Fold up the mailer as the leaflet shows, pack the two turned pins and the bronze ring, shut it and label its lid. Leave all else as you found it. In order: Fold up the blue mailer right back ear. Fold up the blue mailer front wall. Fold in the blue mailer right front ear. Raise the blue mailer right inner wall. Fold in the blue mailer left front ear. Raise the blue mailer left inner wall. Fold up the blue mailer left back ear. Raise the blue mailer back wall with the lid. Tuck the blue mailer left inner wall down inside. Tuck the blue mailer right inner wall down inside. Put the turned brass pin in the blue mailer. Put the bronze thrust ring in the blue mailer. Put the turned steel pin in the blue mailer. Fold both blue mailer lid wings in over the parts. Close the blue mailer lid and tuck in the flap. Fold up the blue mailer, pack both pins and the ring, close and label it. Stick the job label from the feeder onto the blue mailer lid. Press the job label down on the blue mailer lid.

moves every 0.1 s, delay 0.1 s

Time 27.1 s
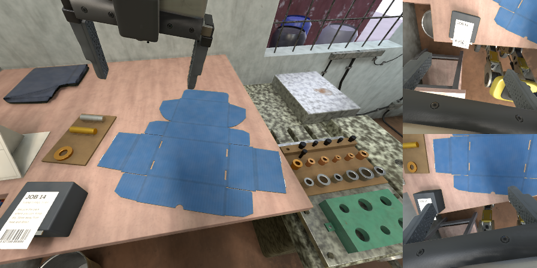C549 R479532308474593527596523513110e565492297 L411515283500600500600500500110e393478216 E500549

R483490534519491512500
R482486534522490512500
R482482532524489512500
R483479529525488511500
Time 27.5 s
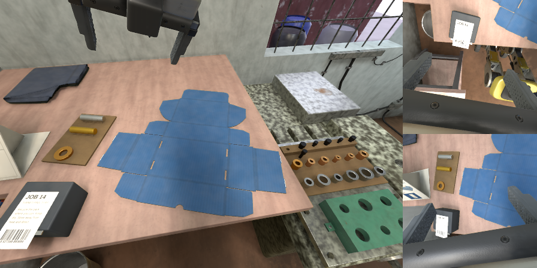C549 R472527323454575547588533534110e569496298 L411515283500600500600500500110e393478216 E500549

R485476526527487510500
R486474522529485509500
R487471517531484508500
R489470511533483506500
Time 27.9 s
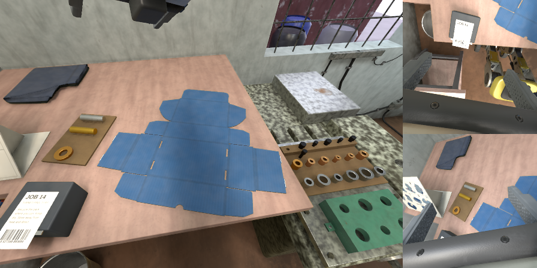C549 R465517333434545560573524563110e574501300 L411515283500600500600500500110e393478216 E500549

R491470503536482505500
R495471496539481503500
R499474489541480501500
R503479483543480499500
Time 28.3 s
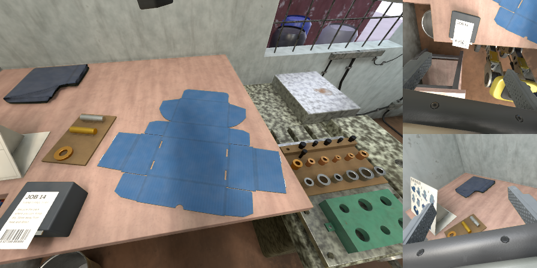C549 R462504333416509553552486584110e581509300 L411515283500600500600500500110e393478216 E500549

R506488476545481497500
R509497470546482495500
R511508466547483493500
R513519464547483491500
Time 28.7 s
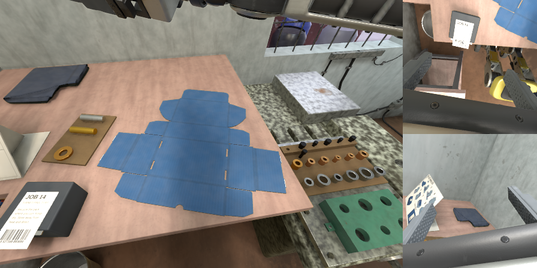C549 R465500323404488526527431567110e590518298 L411515283500600500600500500110e393478216 E500549

R515530464546483489500
R518541465546483488500e520519490
R520550467545483486500e519522490
R523558472543483484500e516519490
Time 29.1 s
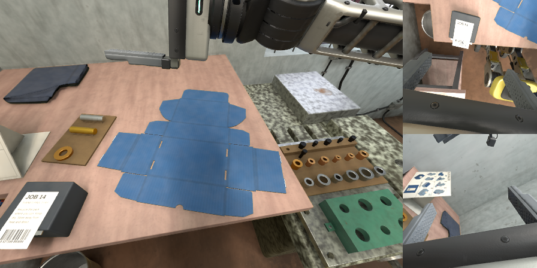C549 R472515308400497495503401510110e598526294 L411515283500600500600500500110e393478216 E500549

R527563477541483483500e516516488 Le500499499
R531567482539483482500e515516487
R535568487537483480500e514515487
R539568493534483479500e513512487
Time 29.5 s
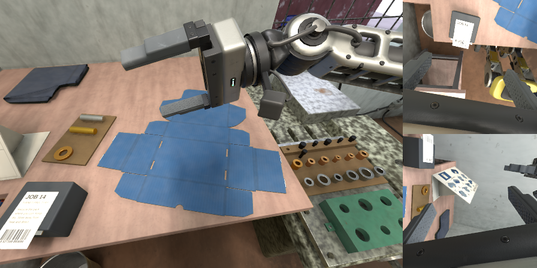C549 R484542298407530479483415451110e605533289 L411515283500600500600500500110e393478216 E500549

R542566498531483478500e514508487
R546562501528484477500e512509487
R548556504525485477500e511509487
R550551506522485477500e511507487
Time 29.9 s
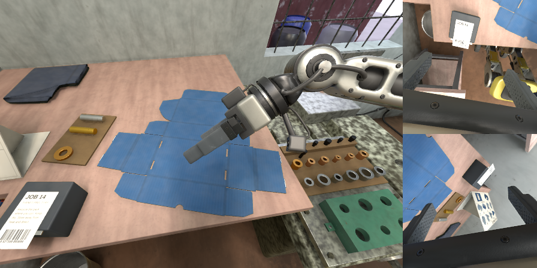C549 R503569298428567481478452415110e611537283 L411515283500600500600500500110e393478216 E500549

R550545508519486477500e508506489
R549538509516487478500e508506489
R548532508514489479500e507505489
R546526508512490480500e506505490
